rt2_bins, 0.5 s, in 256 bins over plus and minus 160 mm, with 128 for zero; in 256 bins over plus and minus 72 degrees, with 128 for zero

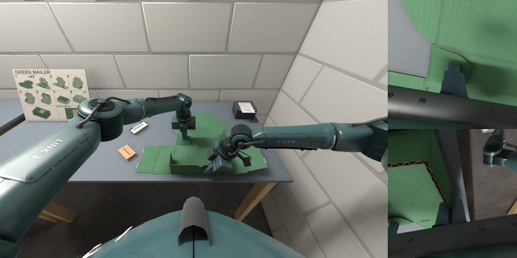R 387 -54 41, 0 42 -91, -100 1 0, 3. L 589 48 22, 0 1 -100, -1 -100 -1, 0. Base. Head 0 42. Camera 113 0 509, 74 0 -67, 0 -100 0

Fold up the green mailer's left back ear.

0 128 128 128 128 128 128 255 127 156 199 117 124 80 120 128 128 128 128 128
